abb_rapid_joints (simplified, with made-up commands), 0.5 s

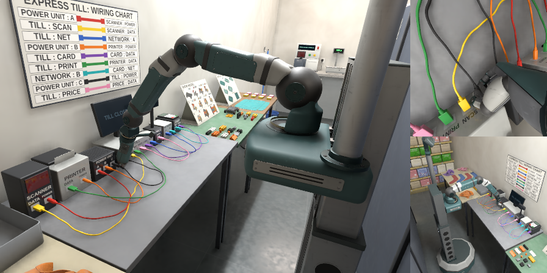R joints 3 71 72 16 -112, 718 -76 831, 47 -59 -66, -1 74 -67, 0, tips 20 36 106, 19 56 109, 7 46 62. Torso joints 751. Base. Camera 22 709 1343, 36 -86 -36, -91 -40 5
MoveAbsJ [3.4,71.1,71.7,15.8,-112.0], v10, fine, tool0;
g_MoveTo 0.3;
Set_thumb [19.5,35.6,106.1];
Set_index [18.6,55.9,108.7];
Set_middle [6.7,45.8,61.8];
Set_torso [751.4];
Set_base [0.0,0.0,0.0];

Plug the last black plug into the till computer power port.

MoveAbsJ [3.4,71.9,69.4,16.9,-111.9], v20, fine, tool0;
g_MoveTo 0.0;
Set_thumb [21.6,62.8,85.9];
Set_index [25.6,28.1,83.8];
Set_middle [6.7,44.9,62.1];
Set_base [0.1,0.0,0.0];
